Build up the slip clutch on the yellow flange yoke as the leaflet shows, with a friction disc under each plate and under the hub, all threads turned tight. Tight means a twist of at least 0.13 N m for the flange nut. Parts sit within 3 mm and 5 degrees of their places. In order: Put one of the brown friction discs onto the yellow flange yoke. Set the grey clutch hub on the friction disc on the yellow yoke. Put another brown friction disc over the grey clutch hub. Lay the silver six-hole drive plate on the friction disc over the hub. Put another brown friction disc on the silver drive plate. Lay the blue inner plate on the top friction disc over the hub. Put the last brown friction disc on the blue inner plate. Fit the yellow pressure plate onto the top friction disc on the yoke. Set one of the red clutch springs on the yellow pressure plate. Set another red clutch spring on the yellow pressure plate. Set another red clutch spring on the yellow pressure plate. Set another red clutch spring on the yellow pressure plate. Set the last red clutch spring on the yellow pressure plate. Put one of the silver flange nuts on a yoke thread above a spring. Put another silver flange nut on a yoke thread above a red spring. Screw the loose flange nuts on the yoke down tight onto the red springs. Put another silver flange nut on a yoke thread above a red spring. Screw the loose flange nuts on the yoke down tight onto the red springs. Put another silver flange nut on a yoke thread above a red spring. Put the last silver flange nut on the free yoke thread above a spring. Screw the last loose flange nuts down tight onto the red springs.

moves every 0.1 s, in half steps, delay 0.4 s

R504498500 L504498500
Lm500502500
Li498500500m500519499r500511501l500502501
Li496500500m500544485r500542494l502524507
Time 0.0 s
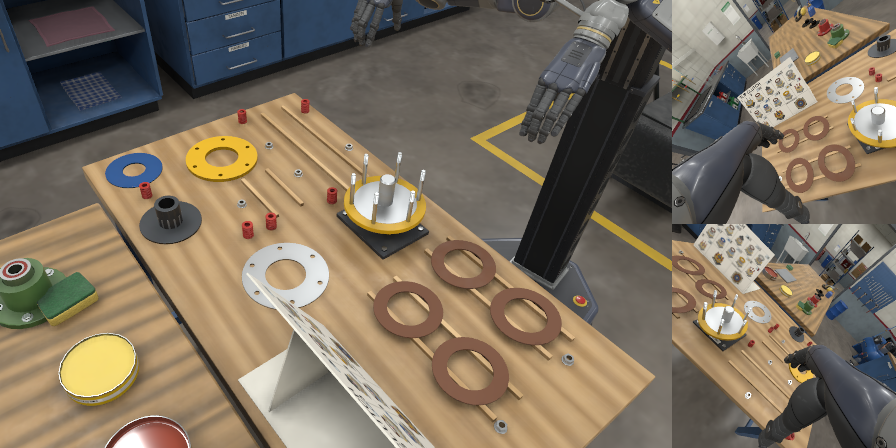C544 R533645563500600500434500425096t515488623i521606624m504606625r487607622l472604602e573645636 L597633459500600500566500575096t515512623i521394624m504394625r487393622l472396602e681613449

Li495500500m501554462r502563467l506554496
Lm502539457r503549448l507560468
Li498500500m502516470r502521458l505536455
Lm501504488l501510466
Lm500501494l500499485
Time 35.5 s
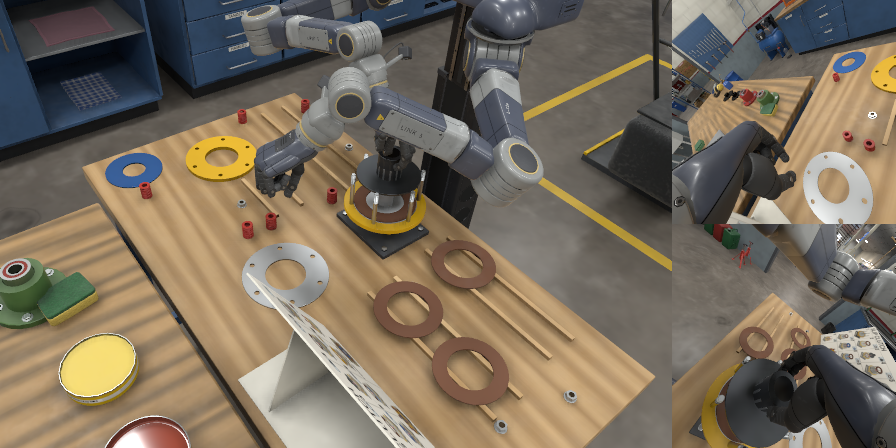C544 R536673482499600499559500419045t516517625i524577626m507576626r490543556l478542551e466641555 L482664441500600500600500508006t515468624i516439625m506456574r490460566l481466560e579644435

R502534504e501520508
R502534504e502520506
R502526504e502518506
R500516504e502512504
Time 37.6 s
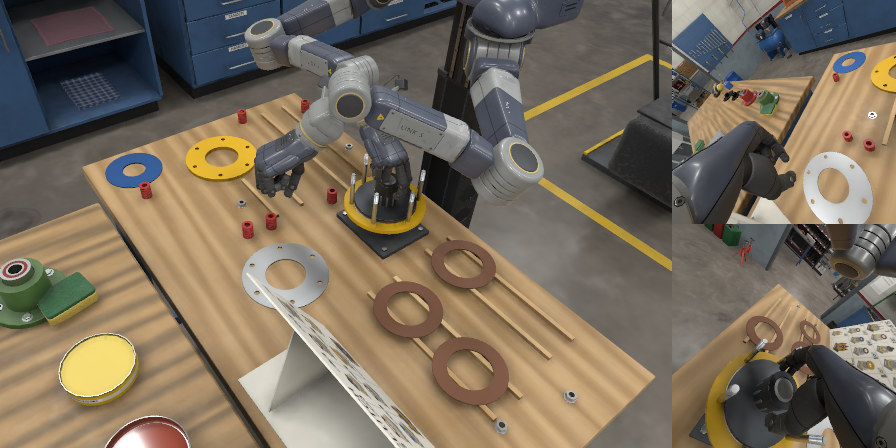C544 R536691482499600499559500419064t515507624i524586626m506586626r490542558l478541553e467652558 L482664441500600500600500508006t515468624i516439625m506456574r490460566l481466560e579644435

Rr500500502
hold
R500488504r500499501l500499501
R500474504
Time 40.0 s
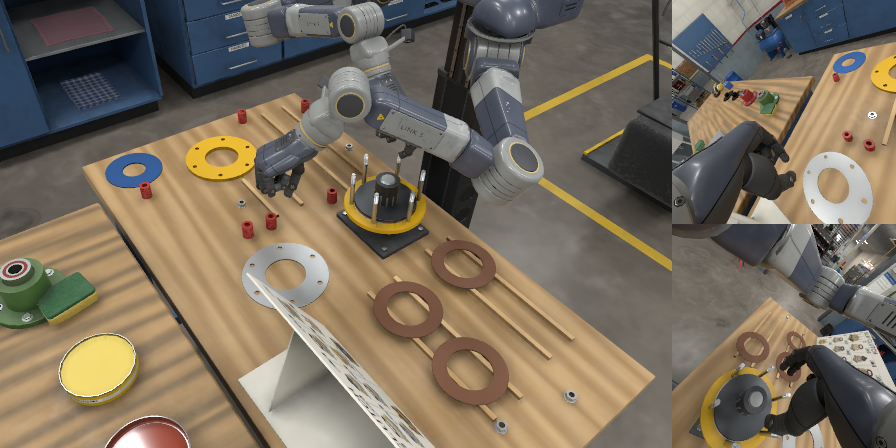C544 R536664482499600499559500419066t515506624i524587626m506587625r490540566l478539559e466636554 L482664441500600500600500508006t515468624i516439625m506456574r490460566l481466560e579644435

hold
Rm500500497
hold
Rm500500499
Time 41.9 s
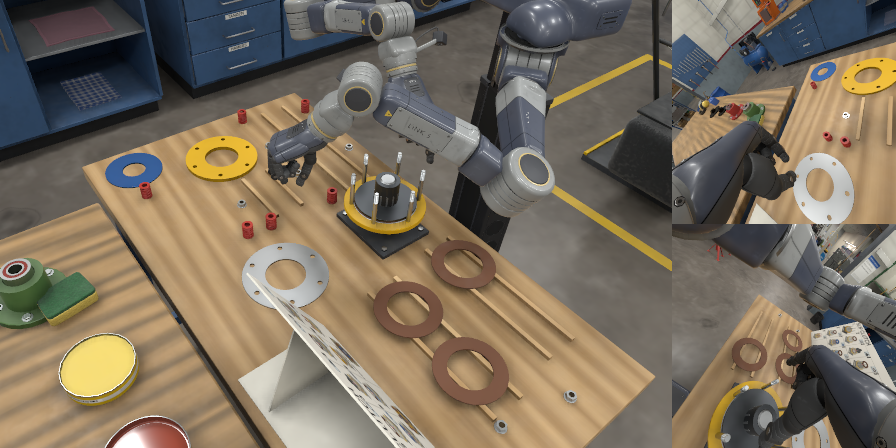C544 R547664481499600499546500411072t515487623i515604624m506544574r490540566l478539559e489636563 L487664449499600500600500491006t515468624i516439625m506456574r490460566l481466560e582644428

B461548442
B464544446
B467539452
B472533460
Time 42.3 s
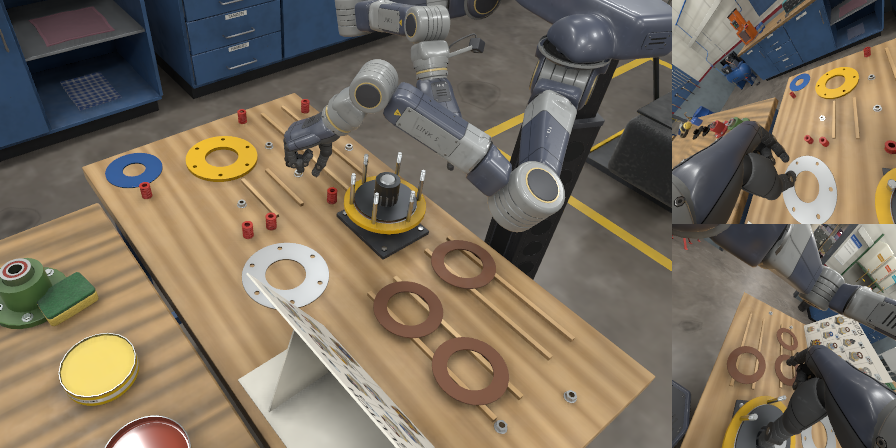C544 R560664477499600500526500403072t515487623i515604624m506544574r490540566l478539559e518636569 L495664459500600500596500471006t515468624i516439625m506456574r490460566l481466560e583644419

B478526468
B484519476
B490511485
B496504494
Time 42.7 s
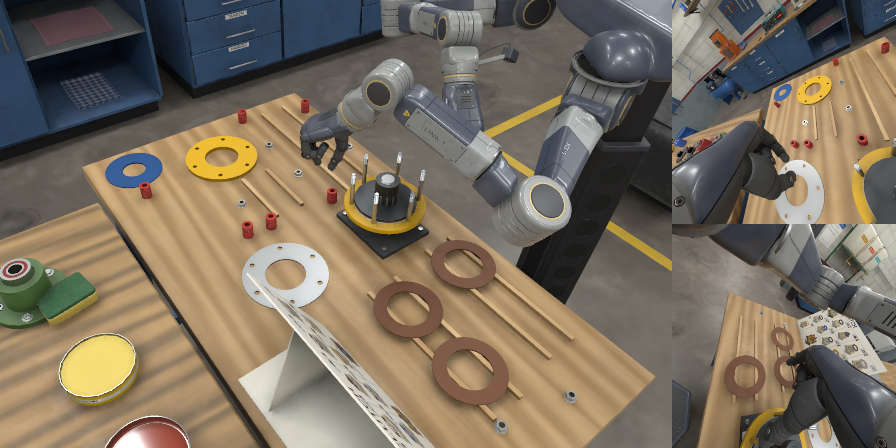C544 R569664472499600500512500401072t515487623i515604624m506544574r490540566l478539559e544636569 L502664463499600500590501457006t515468624i516439625m506456574r490460566l481466560e583644411

hold
hold
hold
hold
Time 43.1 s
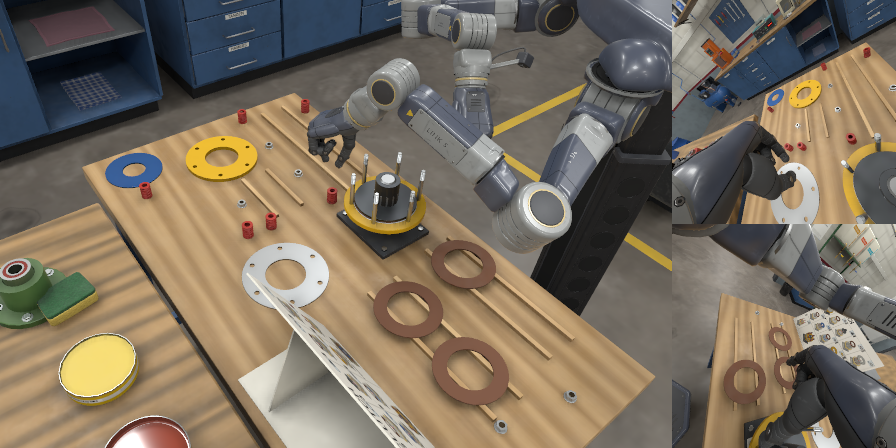C544 R573664469499600500504500400072t515487623i515604624m506544574r490540566l478539559e555636568 L505664466500600500587501450006t515468624i516439625m506456574r490460566l481466560e582644407

hold
hold
hold
hold
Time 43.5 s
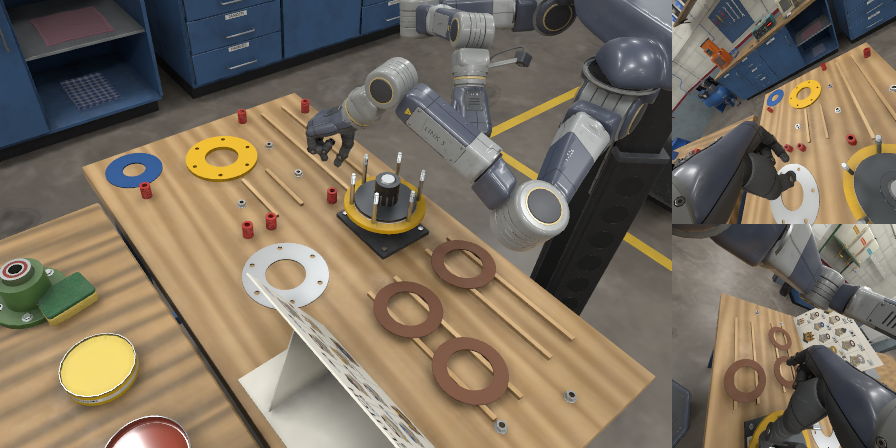C544 R573664470499600500504500400072t515487623i515604624m506544574r490540566l478539559e556636568 L505664467500600500587500450006t515468624i516439625m506456574r490460566l481466560e582644407

hold
hold
hold
R502500498500504500500t500505502i500498501 L506502496
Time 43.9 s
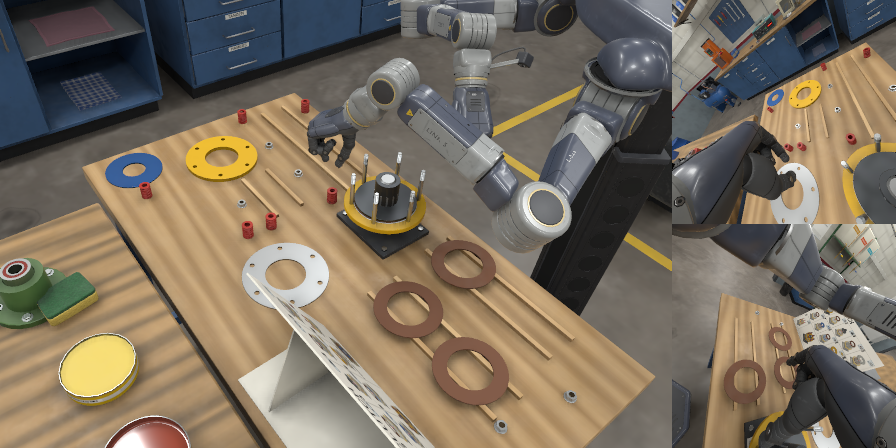C544 R573664470499600500504500400072t515487623i515604624m506544574r490540566l478539559e556636568 L505664466500600500587500450006t515468624i516439625m506456574r490460566l481466560e582644407

R500500496500510498500t501515502i500490501 L511508487502500500500
R495500492500520496500t500513501i500488501 L516516475504500498500
R491500489500528494500t500511500i500488500 L522522463506498498500
R489500485498532494500i500489500 L525528456508498497500
R489500485498534494500i500488500 L527530454508500495500
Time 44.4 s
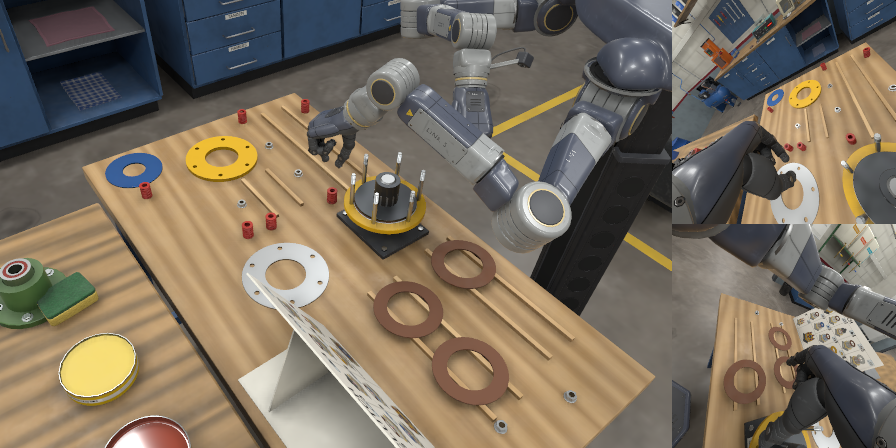C544 R573664469499600500503500400070t515488623i515604624m506544574r490540566l478539559e556636568 L505664466500600500587500450006t515468624i516439625m506456574r490460566l481466560e583644407

R489500485498536494500t500503498i500488500 L527530452508500495500
R489502485498538494500t500510500i500488500e501488486 L527530452508498497500e545526487
R489502485496536494500t500512500i500488500 L527530454508498497500
R489500485496536494500t500511500i500488500 L527532452506498496500
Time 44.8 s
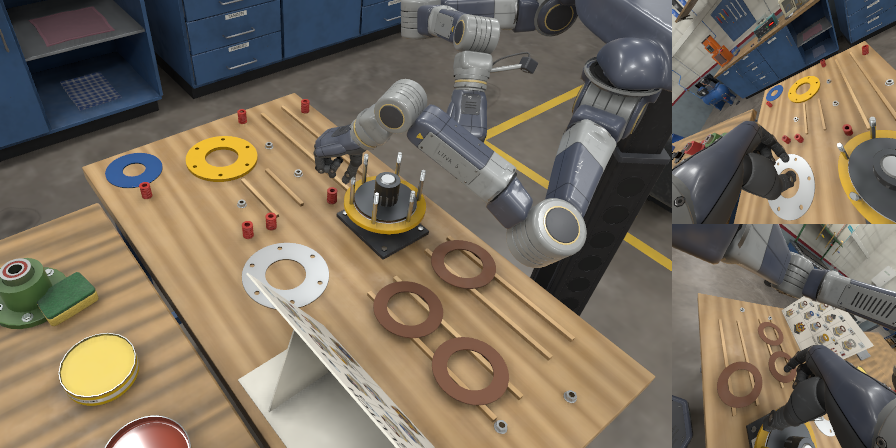C544 R571664466503600499483500401046t515504626i515587625m506544574r490540566l478539559e556635566 L509670458501600505587501451006t515468624i516439625m506456574r490460566l481466560e590650403

R489500485496536494500t500510500i500494500 L527532452506500496500
R489500485496536496500t500510500i500494500 L527530452508500497500
R489500485496536496500t500510500i500496500 L527530452508498497500
R489500485494536494500t500505500i500498500 L527530452506498496500
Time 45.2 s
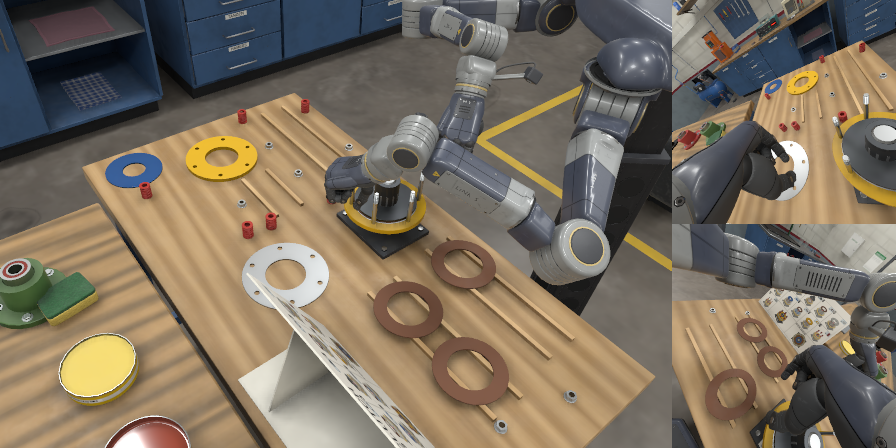C544 R568665462507600495457499410030t515512625i515572626m506544574r490540566l478539559e556633563 L515677447504599511588502452006t515468624i516439625m506456574r490460566l481466560e601657400

R489502485494536496500t501510498i502488497m500500499r500500499l501500499e504494476 L527530452506500496500e532514500
R489502487494536496500t500503500i500499500m500500501r500500501l501500500e504490474 L527532454508500497500e530512500
R491500485494536496500t500505499i500495499m500499500r501500500 L527532452508498497500
R491502485494536496500t501513496i502489496m500500497r500500498l500501498 L527530452508498495500
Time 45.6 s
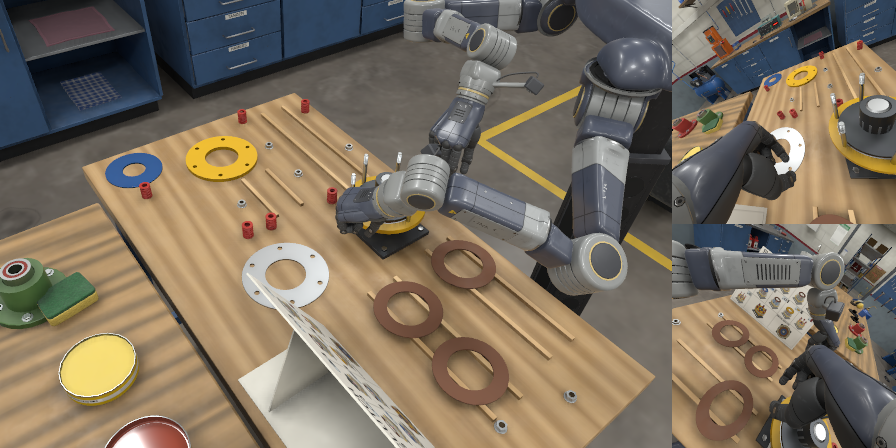C544 R566665459509599491436499423015t515523625i515564626m506544574r490540566l478539559e556633557 L520683438506599516588503452006t515468624i516439625m506456574r490460566l481466560e610663400

R491510485494536498500t500501500i500504500m500501500r499500500l500500501 L525528454508500495500
R491520487494536498500i499508502m500500501r500500501l500500501 L523526458506500498500
R491536485492536499500m500500502 L520522465504498498500
R493552484492536501500i499503501e514522467 L516520469504498498500
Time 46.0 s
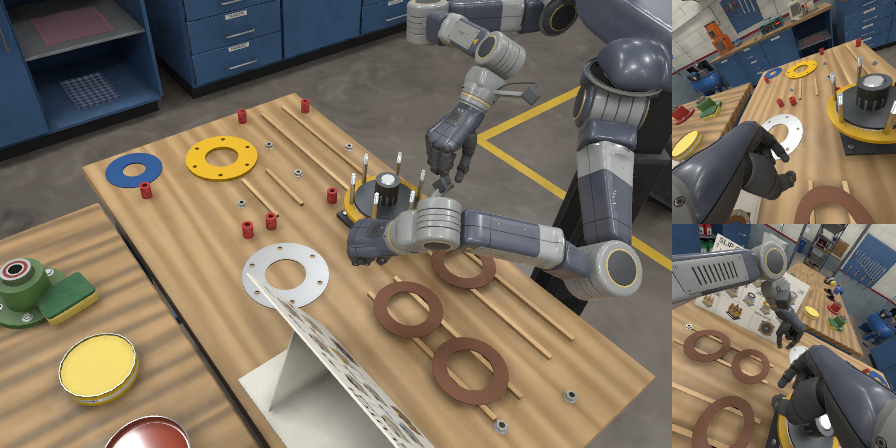C544 R562665454509598482415498447004t515531624i516558625m506543574r490540566l479539559e557632552 L526691425508597522589503454006t515468624i516439625m506456574r490460566l481466560e617667401

R493564484494536500500e516526467 L512516471504500498500
R493566484494536500500e520532465 L510514473504500498500
R493568482492536501500e524536462 L510514475
R493568482492536503500e528536460 L512516473504500500500
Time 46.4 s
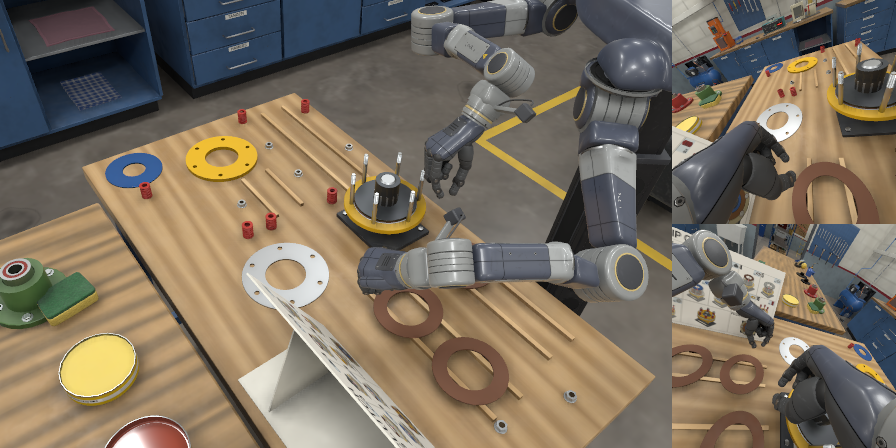C544 R560669450506597476405498469003t515534624i516560625m506544574r490540566l479539559e560635545 L531697417510596527589503454006t515468624i516439625m506456574r490460566l481466560e621669402

R495570484492536503500e531536458 L512516473504500500500
R495568484492536503500e535534456 L510514475504500498500
R495564484494534502500e539530455 L509512477
R495556486494530502500e539526457 L509512479502498498500
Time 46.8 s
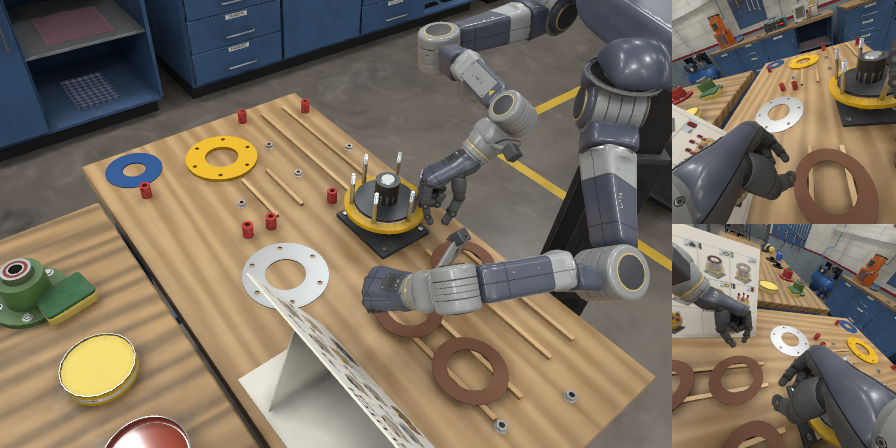C544 R557685445497595470400497500005t515532624i516561626m506544574r491540566l479539559e564641537 L533701410512595530589503455006t515468624i516439625m506456574r490460566l481466560e621669402

R497540490496522502500 L507510486502498500500
R500524496498514502500 L505504492
R500510500 L504500498
hold
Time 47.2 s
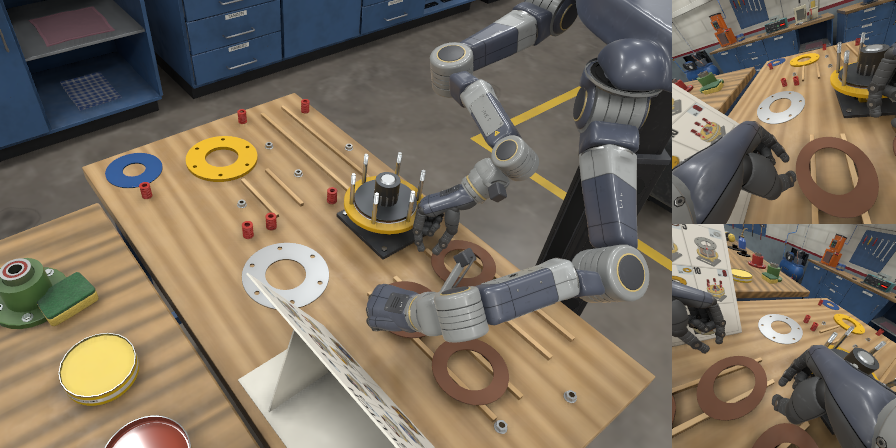C544 R555698442488594467403496524005t515532624i516561626m506544574r491540566l479539559e571649527 L535705404513593533589504455006t515468624i516439625m506456574r490460566l481466560e621669402

hold
hold
hold
hold
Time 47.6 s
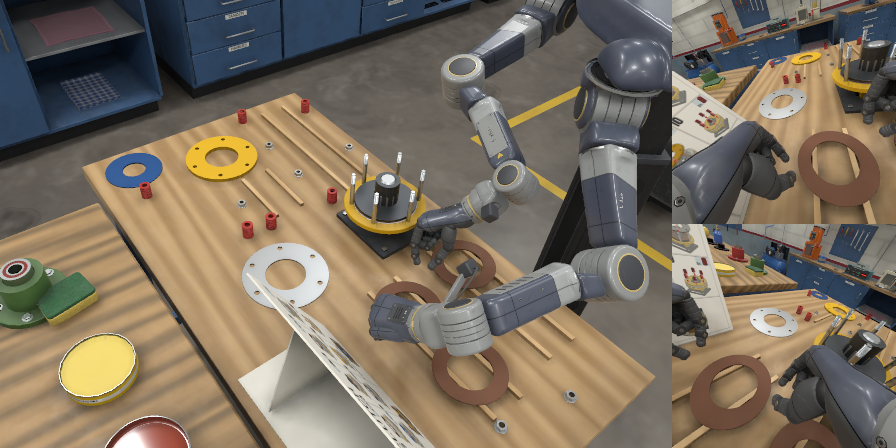C544 R554707439482593467408496538005t515532624i516561626m506544574r491540566l479539559e576652523 L536707401513593535590504456006t515468624i516439625m506456574r490460566l481466560e621669402

hold
L502496504
hold
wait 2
Rl502496500
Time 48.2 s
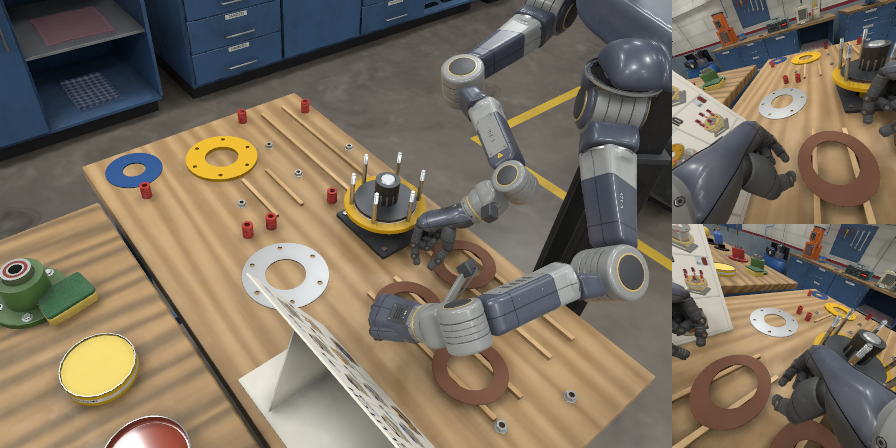C544 R554707439482593467408496538005t515532624i516561626m506544574r491540566l479539559e576652523 L536707401513593534590504456006t515468624i516439625m506456574r490460566l481466560e621669402

hold
Rl502497501
Rl501498501
hold
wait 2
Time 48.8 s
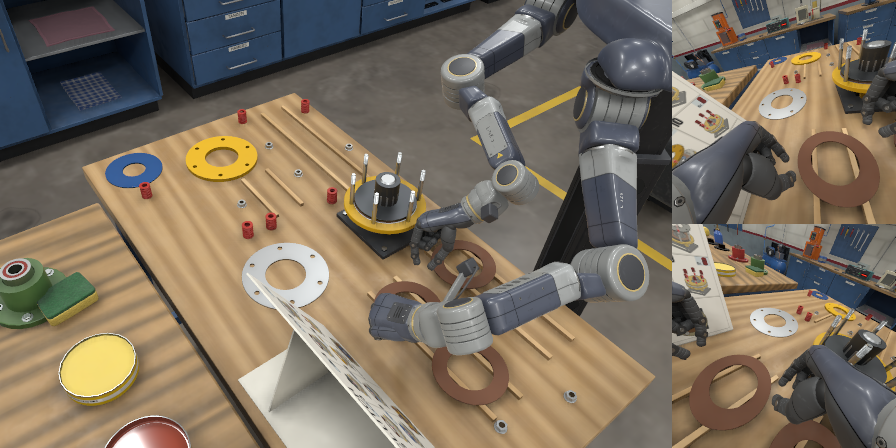C544 R554707439482593467408496538005t515532624i516561626m506544574r491540566l480536560e576652523 L536707401513593534590504456006t515468624i516439625m506456574r490460566l481466560e621669402

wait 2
R502506502 L504506502
R504514502 L504516500500500498500
R504524500 L506526500
R504532500498502500500 L506534502502502500500
R504536502 L504538502
R502536502500500500500 L502534504e496504504
R500526502 L502526504
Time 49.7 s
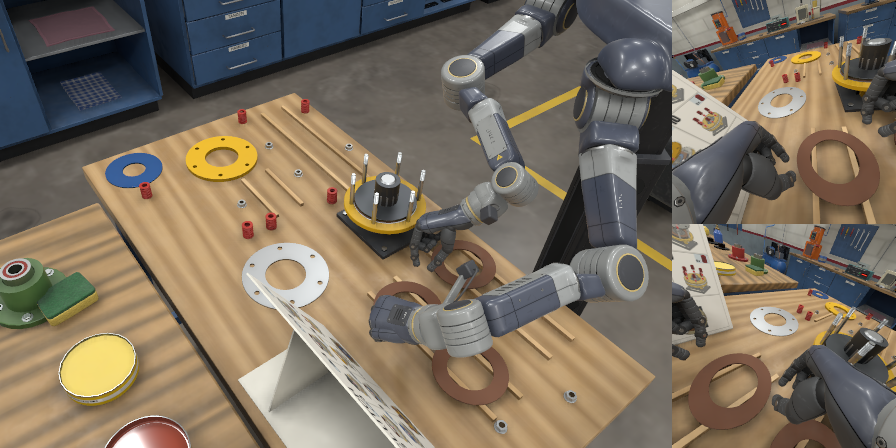C544 R554708439482593467408496538005t515532624i516561626m506544574r491540566l481534561e577653523 L536708401513593535590504456006t515468624i516439625m506456574r490460566l481466560e620669402

R502518502 L504518502
R502510498 L505508508
R497502492 L507502514
R495496488 L509498515
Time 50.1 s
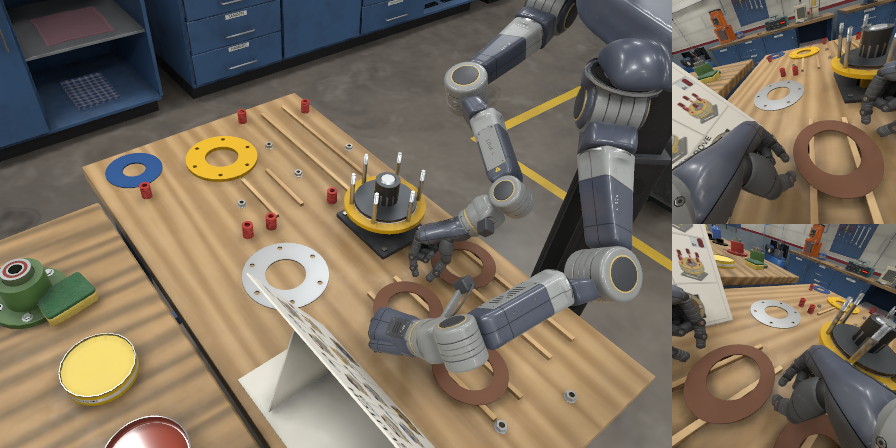C544 R554716439482593467408496538005t515532624i516561626m506544574r491540566l481534561e579656522 L537717401514592536589504455006t515468624i516439625m506456574r490460566l481466560e620671404

R495496488 L507496514
L505498512
R500496496
hold
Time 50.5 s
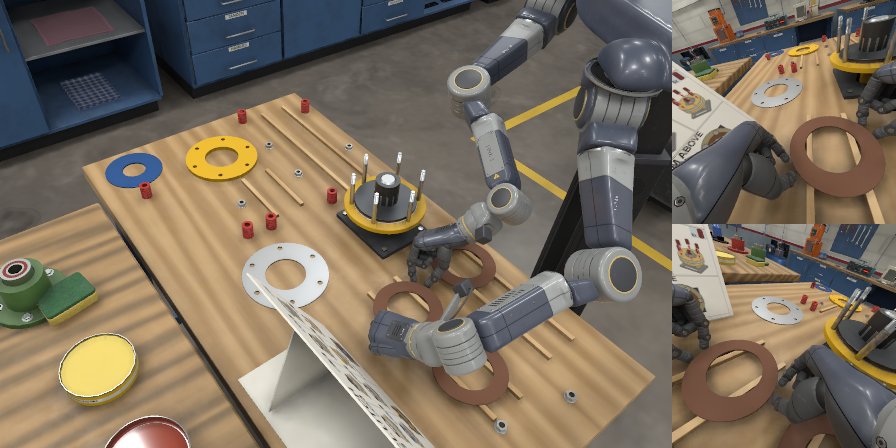C544 R554719438482593467408496538005t515532624i516561626m506544574r491540566l481534561e581657521 L538719402514592535589504455006t515468624i516439625m506456574r490460566l481466560e621673404

hold
R500490496 L505492510
R500482496 L505486510
R500472496e494482496 L505476510
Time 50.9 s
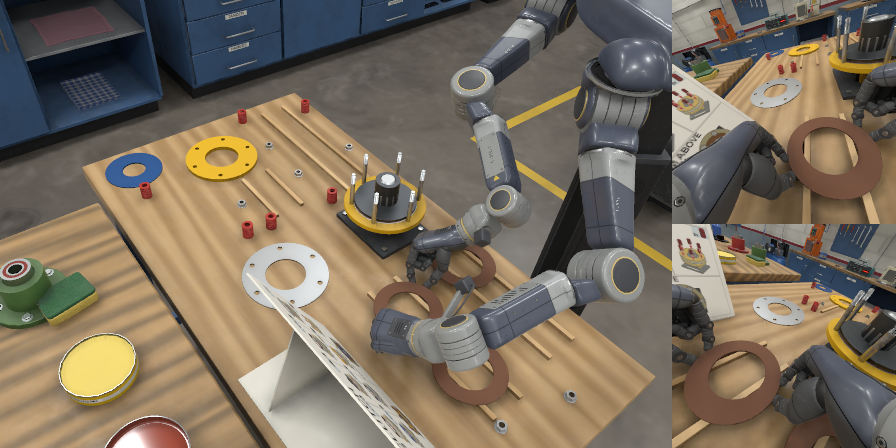C544 R553719437482593467408496539005t514532624i515562626m506544574r491540566l481534561e582657519 L538719403513593535590504456006t515468624i515438625m506456574r490460566l481466560e622674405

R500464496 L505466512
R498450498 L505454512
R498438500 L505444514
R497428510498494500500 L505432522500498500500e509482487
R493420520498492500500 L504424532502496498500e513480487
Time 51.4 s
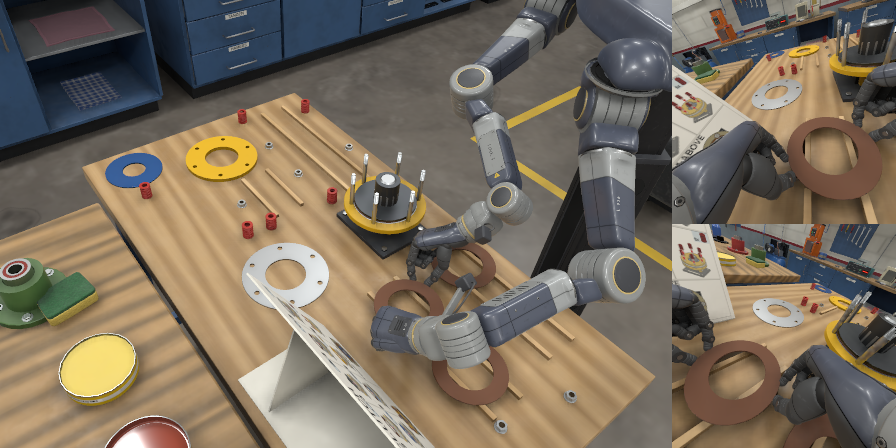C544 R553717437482593467408496539005t514532624i515562626m506544574r491540566l481534561e581655519 L538716403513593535590504456006t514468624i515438625m506456574r490460566l481466560e622673404

R490412531498492502500 L505416540502494498500e509482487
R488406537498490500500 L503408546502492500500e507482488
R486404539498488500500 L503404548502492500500e503478486
R486404539498488500500e463456544 L505404548502492500500e499474486
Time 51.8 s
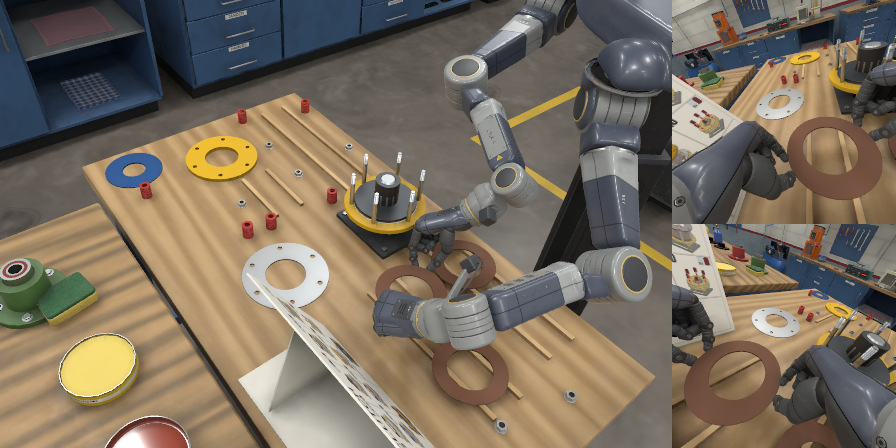C544 R553705438483593467407496538005t514532624i515562626m506544574r491540566l481534561e576651522 L538705404513593535590504457006t515468624i515438625m506456574r490460566l481466560e624670402

R485412547498486500500e463458554 L506414556502490500500e499478488
R482426561498482502500 L506428568502488500500e499484492
R477454578498478502500 L505456584502484500500e504500500
R474482590500476500500 L504484598502480498500e507514508
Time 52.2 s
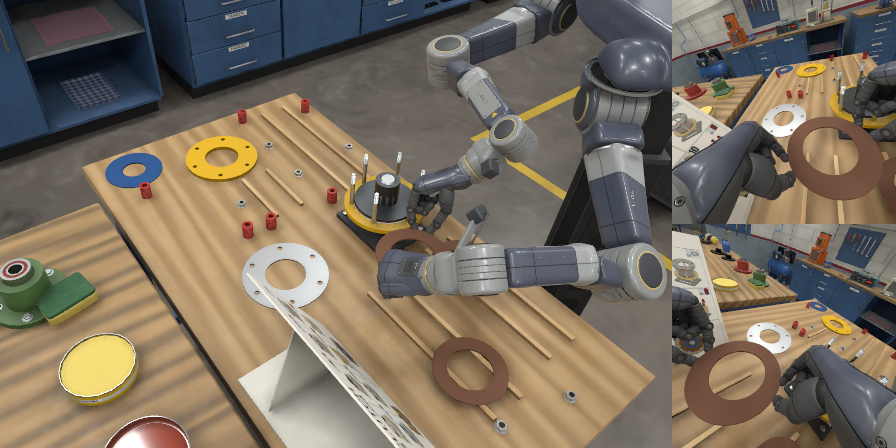C544 R551688445485593466406496533006t514532624i515562626m506544574r491540566l481534561e567643532 L538688410511593535593504463006t514468624i515438625m506456574r490460566l481466560e626665399

R472500594500474500500 L505500604502478498500e503522512
R472506594498474500500 L505506604502476500500e501520512
R474510594498474500500 L505510606502476500500e491520511
R474510592498474500500 L507510606502478500500e478514507
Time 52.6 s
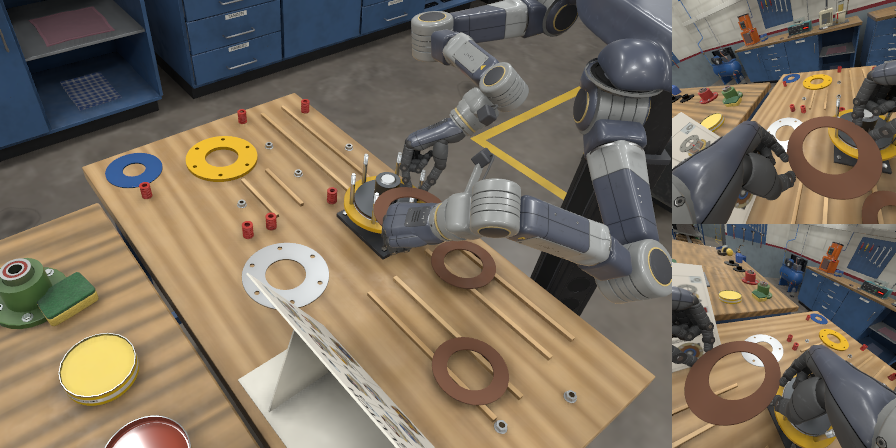C544 R546671460489592464402496520006t514532624i515562626m506544574r491540566l481534561e559637548 L538671423506593536597504474006t514468624i515438625m506456574r490460566l481466560e627662397

R475508586498474500500 L507510602502480502500e470510508
R479508576498476500500 L504508592502482502500
R487512553498484500500 L504510570502486500500
R496516530500490500500 L505516546502492500500
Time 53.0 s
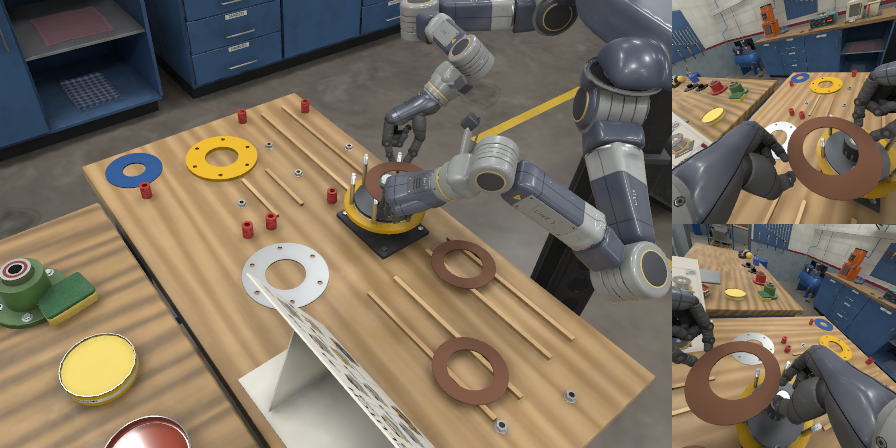C544 R540672479495593463400496504005t514532624i515562626m506544574r491540566l481534561e556640577 L538672441501593537600503491006t514468624i515438625m506456574r490460566l481466560e627666400

R501518510 L504518526
R504516500498496500500 L503516514
R508510495 L503510510
L503504510500502500500
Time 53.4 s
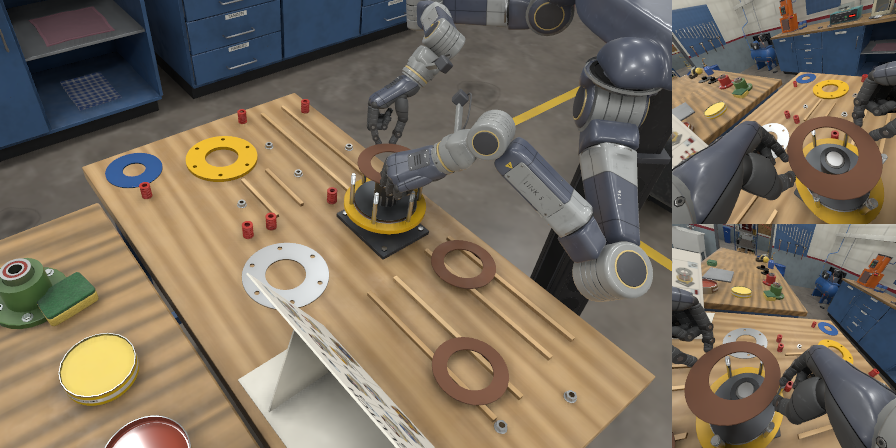C544 R534675498501592462401496487006t514532624i515562626m506544574r491540566l481534561e563644599 L538675461494593537600503508006t514468624i515438625m506456574r490460566l481466560e621668401

hold
hold
R508504495500498498500 L505504510
R508510495 L505510510502502498500
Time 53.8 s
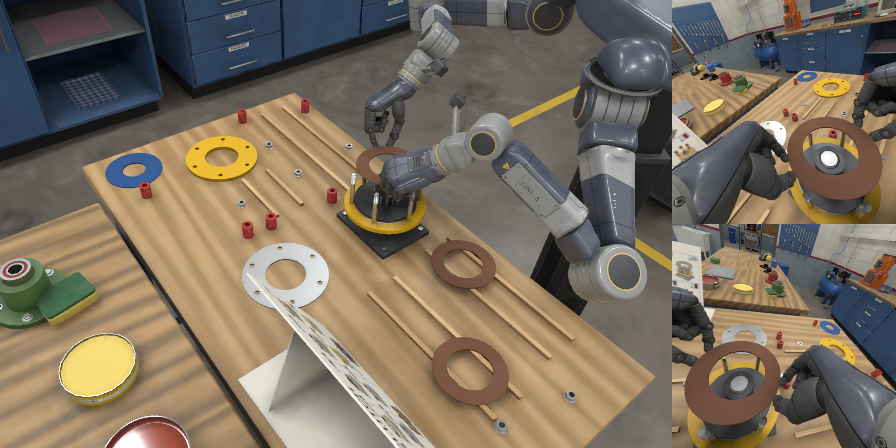C544 R533678500502593462401496485006t514532624i515562626m506544574r491540566l481534561e565647602 L538678463493593537599504510006t514468624i515438625m506456574r490460566l481466560e621671403

R508514495 L505516510
R508514495500498498500 L505518512502502498500
R508516495 L505518512
R508520495e502506500 L503520510e508508505
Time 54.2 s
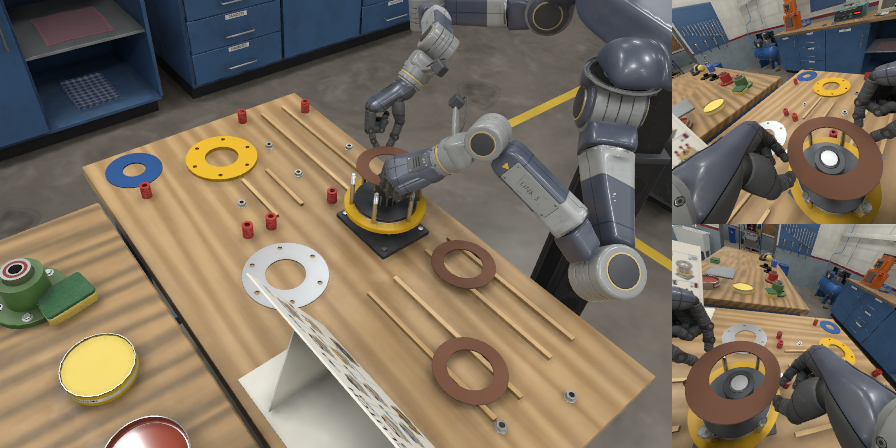C544 R533679500502593462401496485006t514532624i515562626m506544574r491540566l481534561e565647602 L538678463493593536599504510006t514468624i515438625m506456574r490460566l481466560e621671403

R506522496 L503522510e510508505
R506524494 L503524510
R508532493 L503532510
R508540493 L503542510
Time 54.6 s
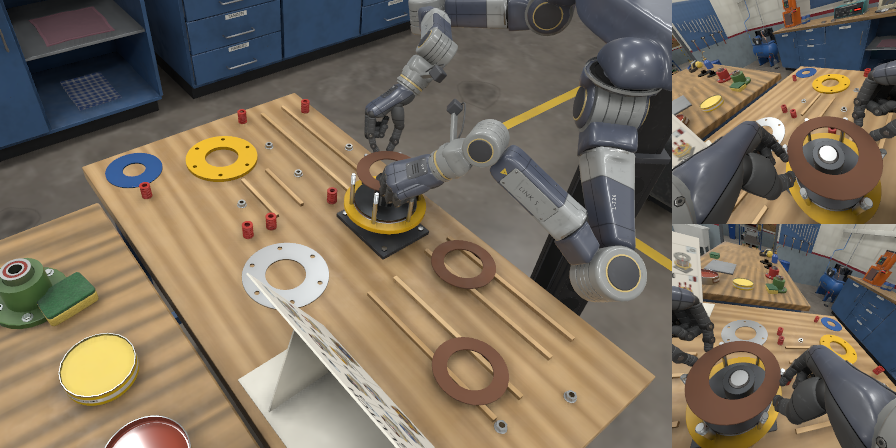C544 R534682501503593463401498485006t514532624i515562626m506544574r491540566l481534561e565649601 L539683463495593537600502510006t514468624i515438625m506456574r490460566l481466560e623673404

R508544493 L503546510
R508544493e508522499 L505544510
R508538495e508520499 L505538512
R508528495e506516500 L503528512
